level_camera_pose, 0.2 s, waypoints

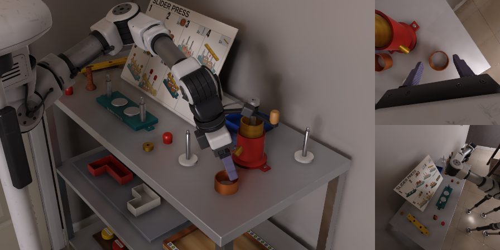R 91 677 934, 32 95 6, 21 -1 -98, 74. Base. Camera 745, 0 52 85, 100 1 0
R523669484532595506521499402074 B500500500

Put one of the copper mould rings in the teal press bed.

R523671484532595506521499402079
